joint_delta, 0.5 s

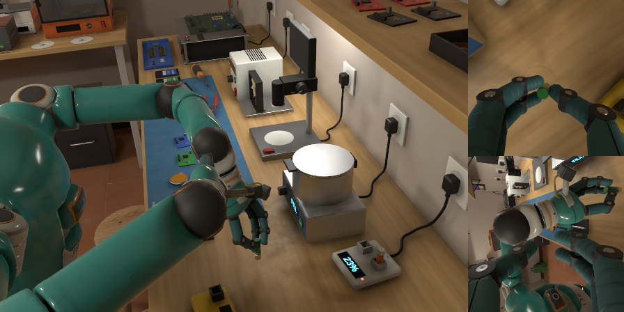R joints 93 108 -55 117 -21 51 -65, 444 -182 274, 16 87 -47, -1 -48 -88, 20, tips 0 -19 145, 12 18 146, -12 18 146. L joints 110 27 -67 89 -109 82 -43, 526 -122 70, 28 -23 -93, -63 -78 0, 6, tips 0 12 145, 12 -11 146, -12 -12 146. Torso joints 393. Camera 389 -846 747, 12 84 -53, 98 -19 -7

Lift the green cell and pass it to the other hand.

R474502491532579433447500t500500500i500500500m500500500 L494612566675495470515497t500498499i500501500m500502499
